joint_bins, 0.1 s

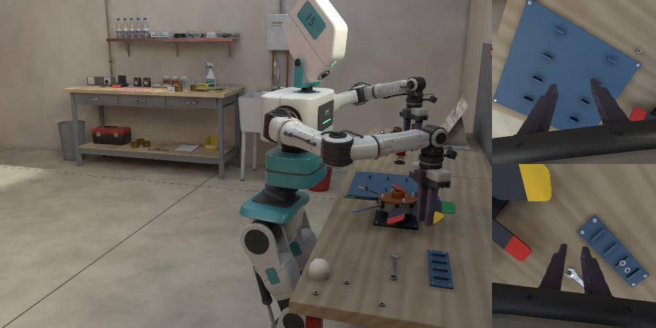R joints 85 40 -82 84 -94 94 0, 529 -236 100, -1 0 -100, 68 -73 -1, 26. L joints 99 75 -84 105 -84 103 74, 409 400 184, 0 0 -100, 68 -74 0, 58. Torso joints 356. Base. Camera 615 -1723 651, -40 88 -26, 91 42 -1

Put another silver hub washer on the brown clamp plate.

126 130 129 112 127 126 136 51 128 128 128 128 128 128 128 116 128 128 128 128
